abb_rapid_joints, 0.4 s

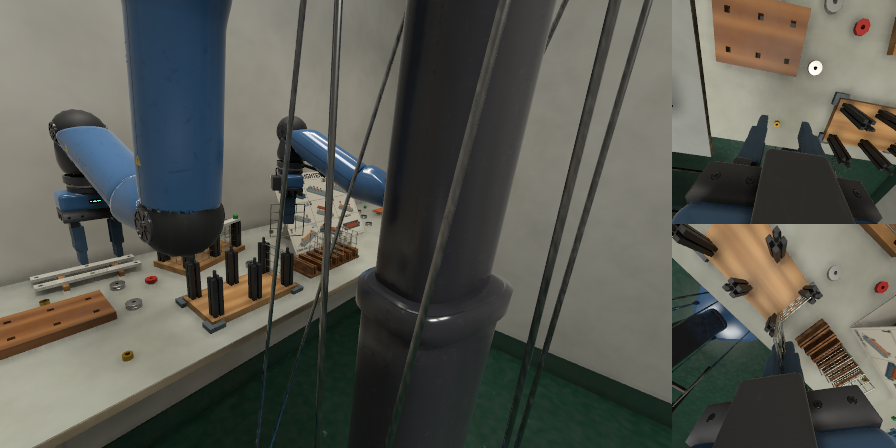R joints -24 1 115 0 -114 -51, 403 -71 203, 3 1 -100, 97 -26 3, 6. L joints 20 -2 114 0 -112 -5, 390 331 182, 0 0 -100, 26 -97 0, 45. Torso joints 820. Base. Camera -306 280 439, 77 -56 -30, -57 -82 7
T_ROB_R: MoveAbsJ [-24.1,1.0,114.8,0.0,-113.7,-51.1], vmax, fine, tool0;
T_ROB_R: g_MoveTo 6.2;
T_ROB_L: MoveAbsJ [20.2,-2.2,114.3,-0.3,-112.2,-5.4], vmax, fine, tool0;
T_ROB_L: g_MoveTo 44.5;
Set_torso [819.9];
Set_base [0.0,0.0,0.0];

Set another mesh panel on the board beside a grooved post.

T_ROB_R: MoveAbsJ [-30.7,0.8,115.0,-0.1,-113.7,-62.3], vmax, fine, tool0;
T_ROB_R: g_MoveTo 0.2;
Set_base [0.0,-0.2,0.0];
